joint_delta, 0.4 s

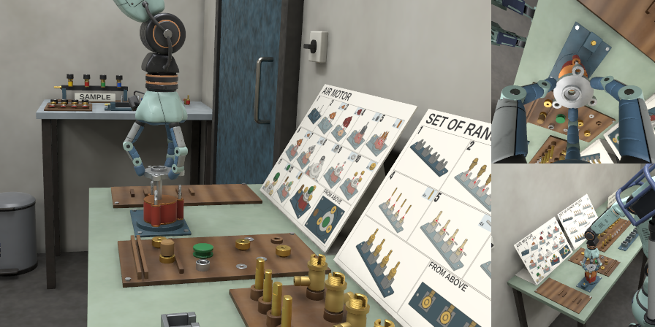R joints -4 9 125 0 38 5, 364 28 109, 0 1 -100, 100 -1 0, 58, tips 0 -37 146, 33 19 146, -31 18 146. Torso joints 277. Base. Camera 225 -1052 364, 27 94 -22, 96 -26 4

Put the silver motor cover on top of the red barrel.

R501512504500485500485t500515496i481487493m517490494 B500500500
